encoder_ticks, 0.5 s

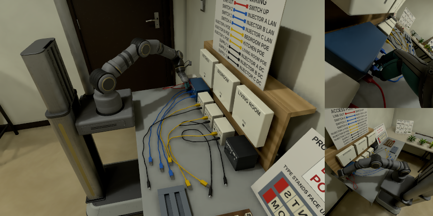R joints -33 61 3 61 -37 79 144, 528 192 791, 14 0 -99, -3 -100 -1, 8, tips 13 30 104, 20 50 105, 6 50 104. Torso joints 497. Base. Camera 228 -913 1455, 10 81 -58, 98 -17 -7
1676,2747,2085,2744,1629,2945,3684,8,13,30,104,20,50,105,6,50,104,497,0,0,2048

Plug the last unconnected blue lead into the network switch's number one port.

1679,2777,2084,2688,1630,2963,3665,0,20,68,79,16,28,94,4,32,94,497,0,0,2048
